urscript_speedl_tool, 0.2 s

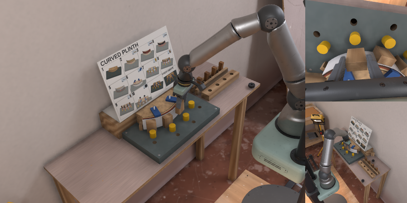R 61 980 1200, -12 99 8, -54 0 -84, 43. Base. Camera 1958, -5 63 78, 100 7 0

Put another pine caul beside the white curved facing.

speedl(in_tool([0.000, 0.000, 0.017, 0.00, 0.00, 0.00]), a=5)
rq_move(179)
set_base([0.000, 0.000, 0.00])
